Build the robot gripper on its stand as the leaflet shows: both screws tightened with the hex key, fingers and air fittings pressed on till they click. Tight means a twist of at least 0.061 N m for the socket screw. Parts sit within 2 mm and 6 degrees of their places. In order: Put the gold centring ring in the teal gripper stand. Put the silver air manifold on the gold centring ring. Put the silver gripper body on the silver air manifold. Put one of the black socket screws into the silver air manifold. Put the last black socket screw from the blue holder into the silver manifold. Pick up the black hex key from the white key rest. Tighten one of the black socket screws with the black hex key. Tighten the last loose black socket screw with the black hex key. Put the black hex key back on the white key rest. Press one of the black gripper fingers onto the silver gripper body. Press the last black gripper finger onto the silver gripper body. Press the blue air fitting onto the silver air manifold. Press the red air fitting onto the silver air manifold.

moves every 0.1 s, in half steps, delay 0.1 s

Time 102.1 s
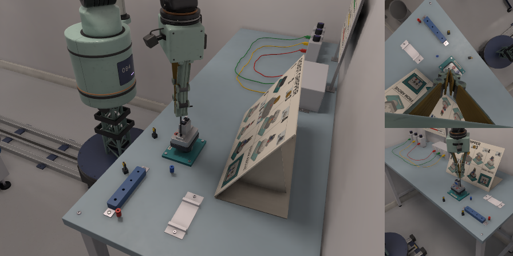C538 R495610421500600500464500593003e453443495

R500500500500420500500
R500500500500418500500
R500500500500418500500
R500500500500424500500
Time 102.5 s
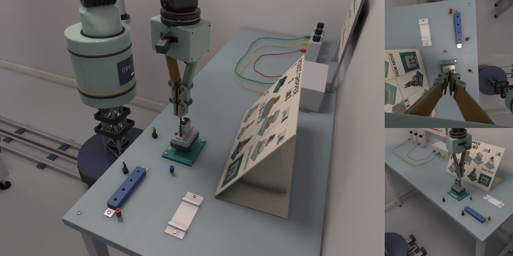C538 R495610421500600500417500556003e453443495

R500500500500452500500
hold
R500500500500498500500
hold
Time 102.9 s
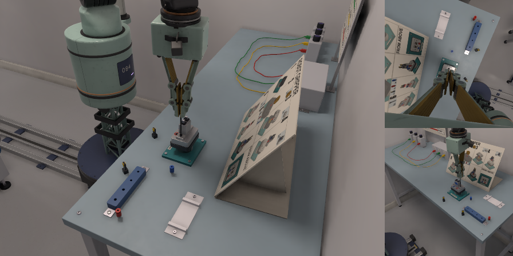C538 R495610421500600500403500523003e453443495

R500502500
R500506500
R499510502500498500500
R499508502
R500504500500500500500
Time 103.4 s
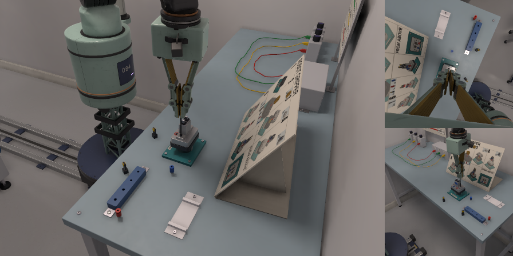C538 R495610421500600500402500522003e453443495

hold
hold
R500502500500534500500
R500502500500570500500
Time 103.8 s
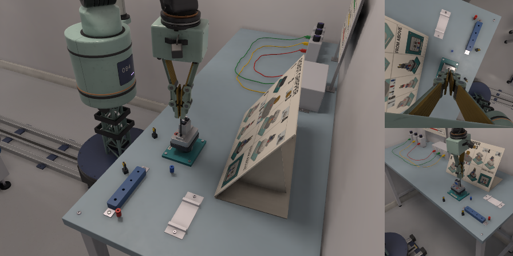C538 R495611421500600501403500522003e453444494

R500502500500584500500
R500502500500584500500
R500502500500584500500
R500502500500584500500
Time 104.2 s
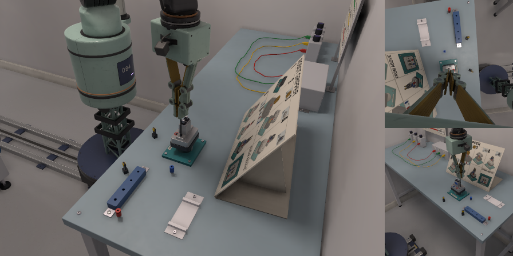C538 R495611421500600500429500571003e453444494

R500502500500584500500
R500502500500584500500
R500502500500582500500
R500502500501580498500
